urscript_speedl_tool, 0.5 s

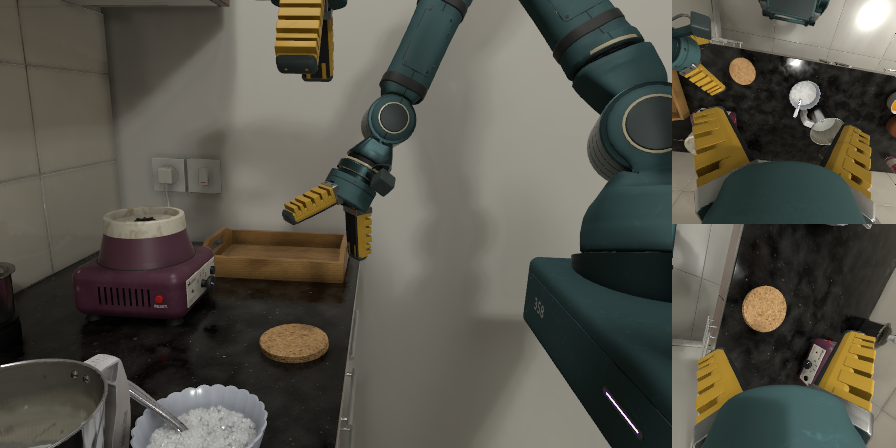R -15 187 650, -46 85 -26, -74 -53 -41, 87. L -26 -27 467, 0 100 0, -9 0 -100, 87. Camera 343, 0 24 97, 100 -2 0

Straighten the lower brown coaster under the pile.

halt
